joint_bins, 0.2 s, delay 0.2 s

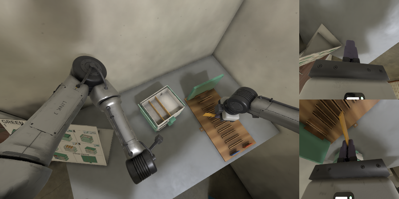R joints 89 43 -118 100 83 -62 -43, 505 -241 194, 0 0 -100, -98 -21 0, 2. L joints 76 12 -120 139 57 -94 95, 223 70 199, 15 19 -97, -60 -77 -24, 0. Torso joints 589. Base. Head 17 66. Camera 217 18 815, 39 12 -91, 30 -95 0

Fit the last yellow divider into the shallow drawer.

122 107 135 117 129 125 165 0 127 128 126 126 126 129 127 0 131 128 128 128 128 128
